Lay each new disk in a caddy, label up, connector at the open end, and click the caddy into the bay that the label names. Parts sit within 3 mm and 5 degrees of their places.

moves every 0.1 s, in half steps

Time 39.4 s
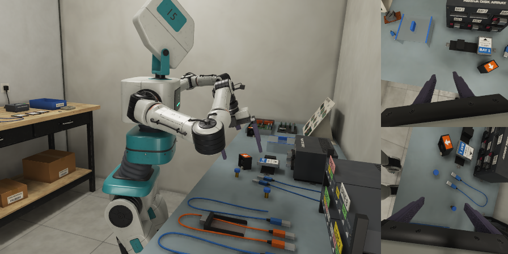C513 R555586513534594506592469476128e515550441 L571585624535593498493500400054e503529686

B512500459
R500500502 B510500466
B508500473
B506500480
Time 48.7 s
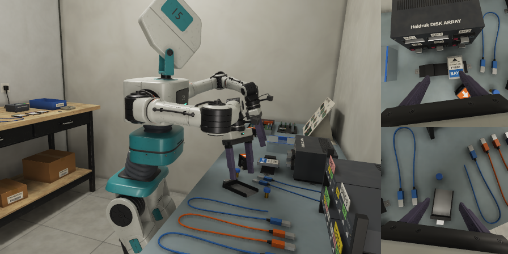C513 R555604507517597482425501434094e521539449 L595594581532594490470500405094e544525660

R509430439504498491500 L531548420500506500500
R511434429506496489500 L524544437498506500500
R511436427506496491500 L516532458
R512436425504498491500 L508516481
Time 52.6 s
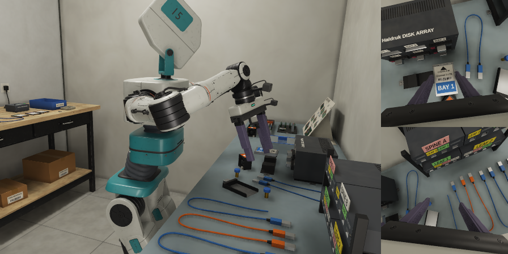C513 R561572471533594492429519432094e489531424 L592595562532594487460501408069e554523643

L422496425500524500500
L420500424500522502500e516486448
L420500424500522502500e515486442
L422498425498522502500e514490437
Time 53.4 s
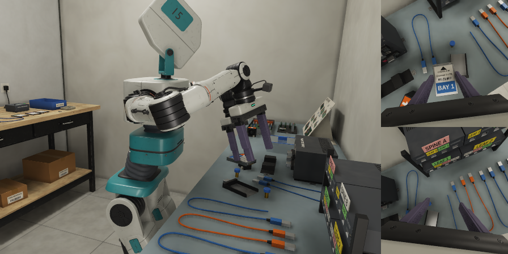C513 R561572471533594492429519432094e489531424 L557595528525594477431501428069e560519615

L443530445498518502500e503514440
L464550465498508500500
L482556485
L495548495
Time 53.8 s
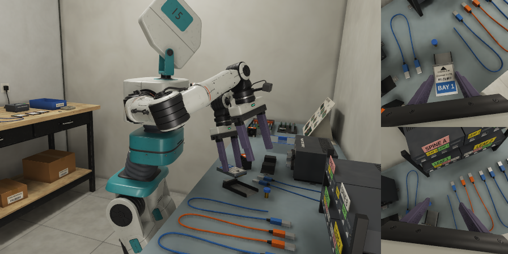C513 R561572471533594492429519432094e489531424 L547603519523594475425500434069e560523604

L500528502
L500508502
hold
hold
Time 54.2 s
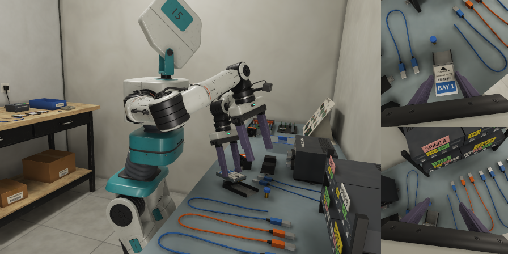C513 R561572471533594492429519432094e489531424 L547609519523594474425500433069e561526603

L510498488502502498500
L523500476505502497500
L533500463507500493500
L539502456508500491500
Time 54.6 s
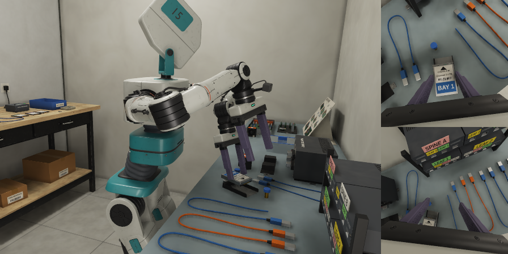C513 R561572471533594492429519432094e489531424 L553609513526594479425505434069e560526597

L531506463505500495500
L521510475503500496500
L510512490
L502512498
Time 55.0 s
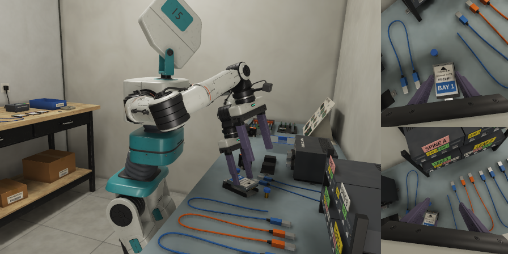C513 R561572471533594492429519432094e489531424 L557611508528594481425509434069e559528591

L500512502
L498510502
L496506499
L494504499
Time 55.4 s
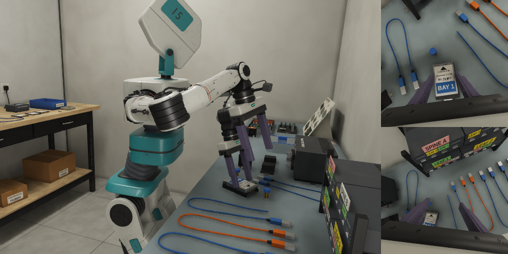C513 R561572471533594492429519432094e489531424 L556614508528594481425508434069e559529591

L496504501495500503500
L497506504493500507500
L499508504492500509500
L499508504495500507500
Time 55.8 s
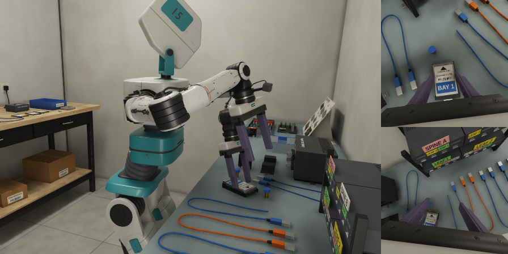C513 R561572471533594492429519432094e489531424 L556615509523594476425502434069e560531594

L500504502497500504500
L498502500
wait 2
L500500500500500500513
hold
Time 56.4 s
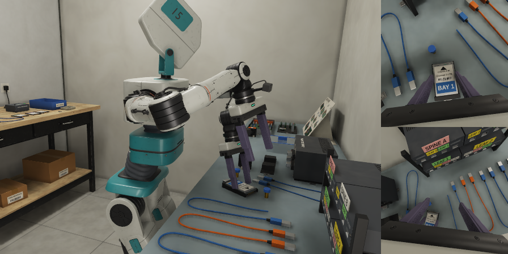C513 R561572471533594492429519432094e489531424 L556616509522594475425500434069e560532595

L500498500
hold
hold
hold
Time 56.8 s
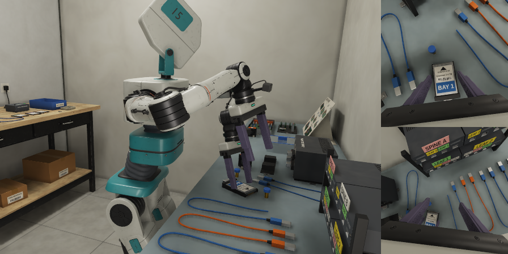C513 R561572471533594492429519432094e489531424 L556616509522594475425500434082e560532595

L500498502
L497486504
L492472509500500500472
L477476526e500474520
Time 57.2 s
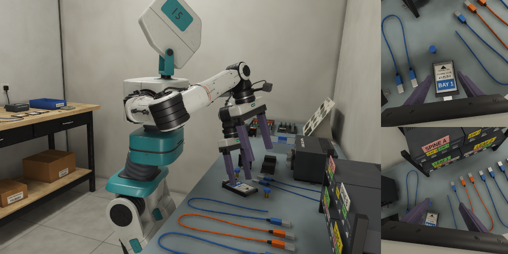C513 R561572471533594492429519432094e489531424 L554612511522594475425500434078e560530596

L461488546
L449500558
L446504561498500500500
L456506551
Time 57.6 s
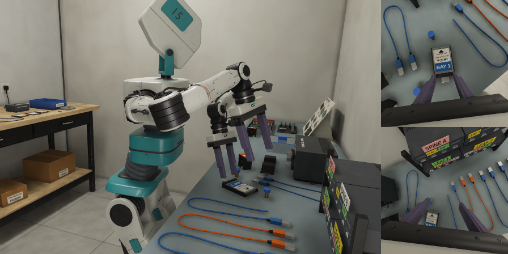C513 R561572471533594492429519432094e489531424 L543612523523594474425500434054e561527604

L469504535
L485502518
hold
hold
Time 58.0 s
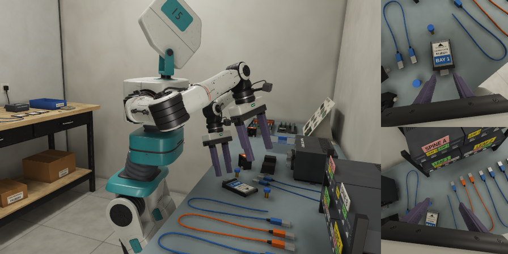C513 R561572471533594492429519432094e489531424 L540612527523594474425500434054e561527606

hold
L501516494
L504532491500498500500
L506534491
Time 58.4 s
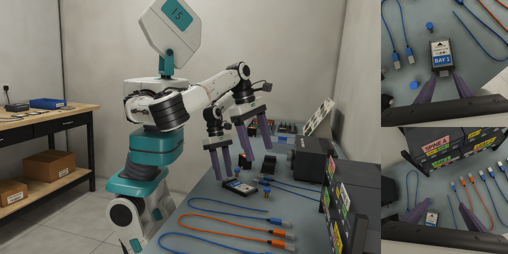C513 R561572471533594492429519432094e489531424 L541617525523594475425500433054e562529605

L508526491500500500460
L505516497500500500460
L502506498500500500460
hold
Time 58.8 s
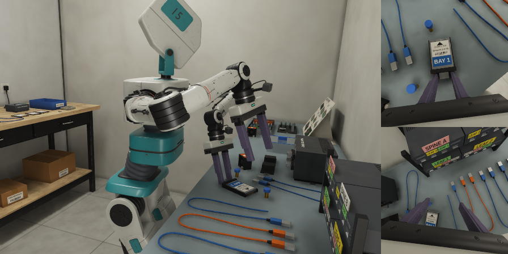C513 R561572471533594492429519432094e489531424 L542619524523594475425500434030e562531603

L500500500500500500461
hold
L500500500
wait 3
L502480502
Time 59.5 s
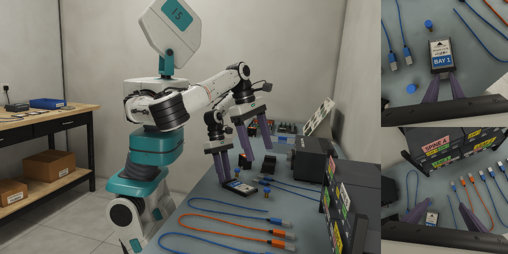C513 R561572471533594492429519432094e489531424 L542619525522594475425500434029e562531603

L505456507
L520438526
L532430547
L543438565
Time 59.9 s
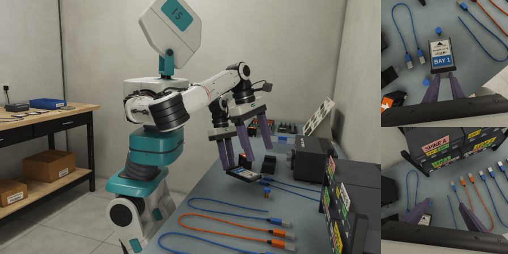C513 R561572471533594492429519432094e489531424 L547606532522594475425500434029e561524613

L549452574
L553460577e475482605
L553462577e467484602
L553466579
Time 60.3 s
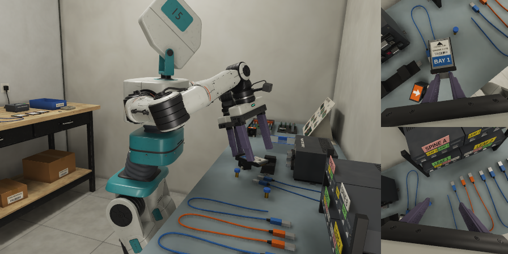C513 R561572471533594492429519432094e489531424 L559597550522594474425499434029e556520637

L555470579
L556474581
L556480583500496498500
L558488584500486498500
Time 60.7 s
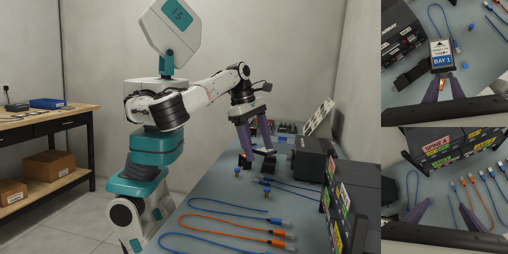C513 R561572471533594492429519432094e489531424 L571592568522594475427499432029e546523657

L560492584500476498500e457512555
L558498584500472498500e458510549
L557502586498470498500e460516543
L557506586498470498500e462520540
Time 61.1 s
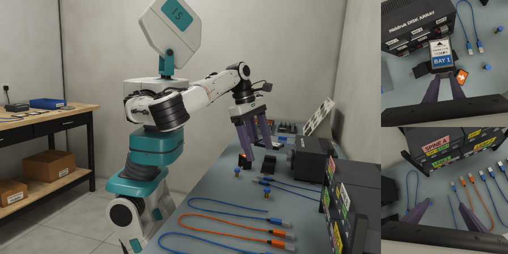C513 R561572471533594492429519432094e489531424 L583592585527594480441499419029e537527668

L559510586500472498500e468520533
L558514584500472498500e473518526
L554514581501472496500e473514524
L543510565501478496500
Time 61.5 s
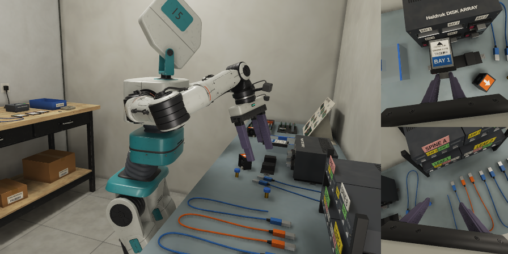C513 R561572471533594492429519432094e489531424 L597596606532594487462500407029e531530674

L531504544498484498500
L516500523
L505498507
L500498498500500498500
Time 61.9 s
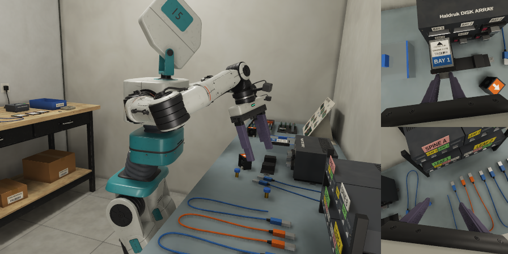C513 R561572471533594492429519432094e489531424 L600597610532594488467499406029e529532676

hold
L502498498
L513496494500502498500
L527496487
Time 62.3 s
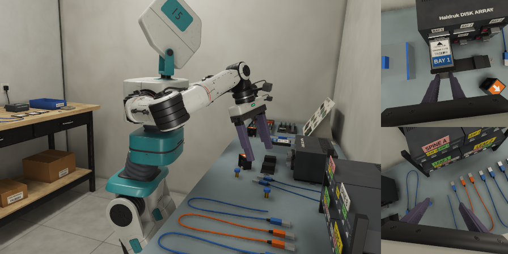C513 R561572471533594492429519432094e489531424 L602596609532594488466500406029e530531675

L531498485
L528498489
L528496491
L531496487
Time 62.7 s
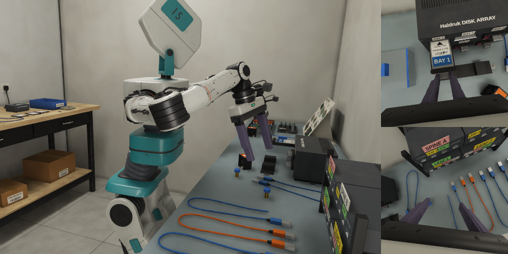C513 R561572471533594492429519432094e489531424 L609596607532594488466500406029e535530670

L544498484
L559498478
L566496475e541490455
L563496477e539490452
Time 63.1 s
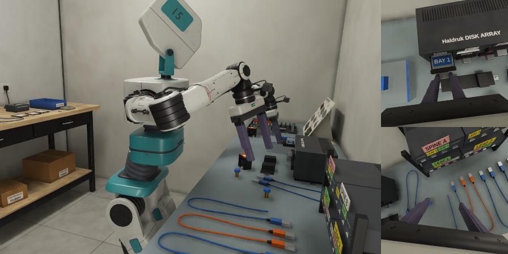C513 R561572471533594492429519432094e489531424 L621596602532594488466500406029e543529662

Re496494499 L550496481e532496461
L537498486e524500470
L526498491
L522498492
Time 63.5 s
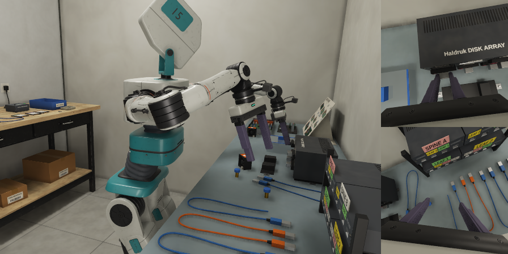C513 R561572471533594492429519432094e489530424 L629597599532594488466500406029e549528655

L522498492499500496500
L526498489499500494500
L537498486498500489500
L546498484496500487500
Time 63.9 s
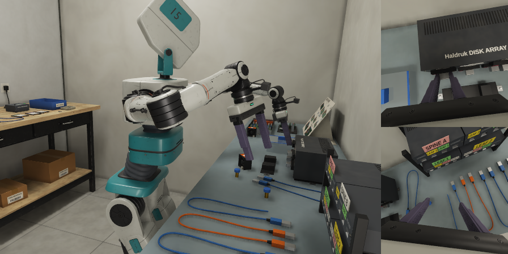C513 R560571471534594492429519432094e489530424 L631597599532594489467500406030e550529652

L544498484
L542498483
L507506497500500498500 B500500500
hold
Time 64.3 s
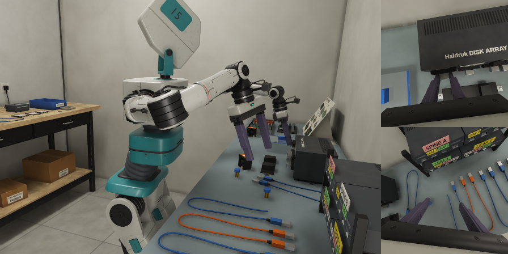C513 R560572471533594492429519432094e489530424 L631597599532594489467501406029e551529652

hold
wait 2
L507504497
L504504499
L502502500
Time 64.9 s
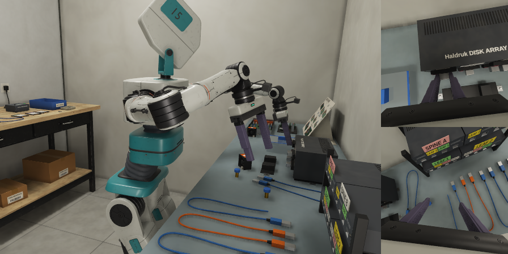C513 R560572471533594492429519432094e489530424 L631597599532594489467501406029e550529652

L500502500
L500502502
L496502501498502500500
L493500503
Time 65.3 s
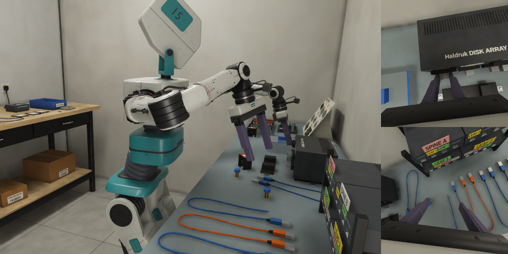C513 R561572471533594492429519432094e489530424 L631597599532594489467500406029e550529653

hold
hold
L493502503500502502525
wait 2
L493502503
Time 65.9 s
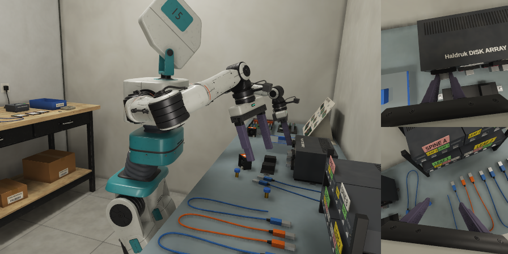C513 R561572471533594492429519432094e489530424 L631597599532594489466500406029e550529653

hold
hold
L498500500500500502531
L489496504
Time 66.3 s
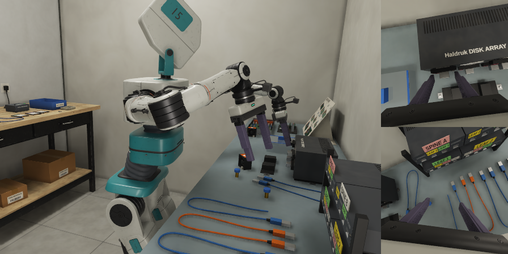C513 R561572471533594492429519432094e489530424 L630597599531594488466500406075e550529653

L476488508
L461478515
L448468519
L441462522e462482542
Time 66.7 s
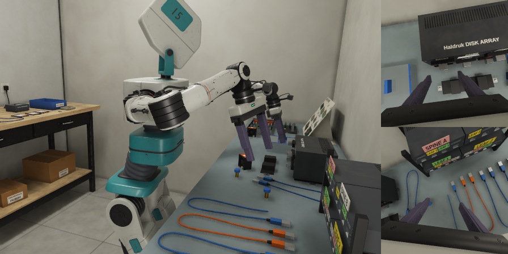C513 R561572471533594492429519432094e489530424 L622592602531594488466500406085e544528660

L439456521
L441450520
L443448520
L454456516
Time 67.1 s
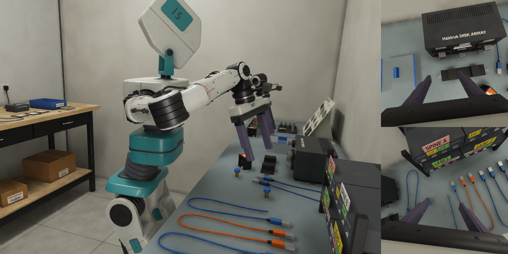C513 R561572471533594492429519432094e489530424 L608581607532594488466500406085e536525669

L468470510
L482484507
hold
hold
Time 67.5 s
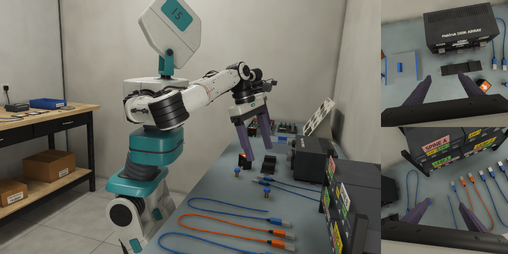C513 R560572471533594492429519432094e489530424 L604577609531594488466500406085e533525671

hold
hold
hold
hold
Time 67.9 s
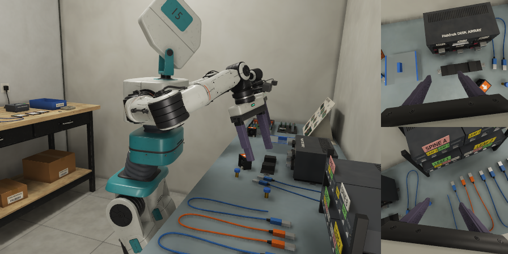C513 R561572471533594492429519432094e489530424 L604577609531594488466500406085e533525671

hold
hold
hold
hold
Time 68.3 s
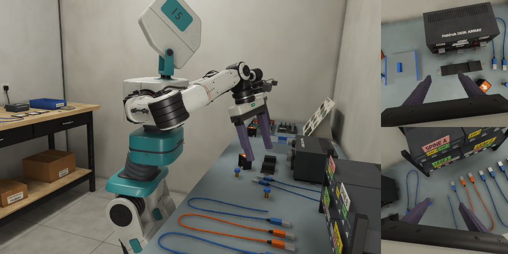C513 R561572471533594492429519432094e489530424 L604577609531594488466500406085e533525671

done
